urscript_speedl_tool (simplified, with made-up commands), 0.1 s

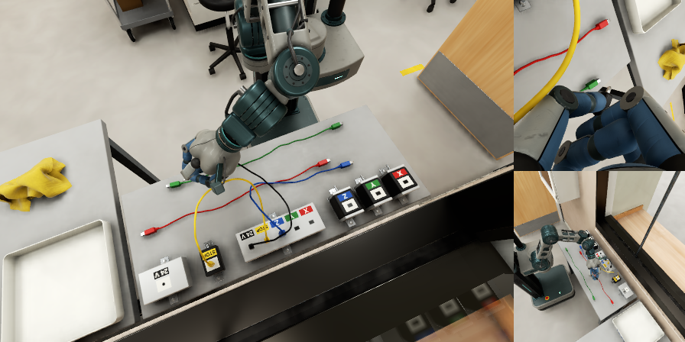R -173 528 210, -63 76 -15, -55 -31 77, 7, tips 0 -3 155, -17 0 122, 0 23 160, 23 0 94. Base. Camera 717, -4 92 38, 100 4 0

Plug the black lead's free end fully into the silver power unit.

speedl(in_tool([0.167, 0.023, -0.204, 0.22, 0.16, -1.39]), a=5)
rq_move(255)
set_thumb([0.000, 0.000, 0.000])
set_index([0.000, 0.000, 0.000])
set_middle([0.000, 0.000, 0.000])
set_ring([0.000, 0.000, 0.000])
set_base([0.000, 0.000, 0.00])
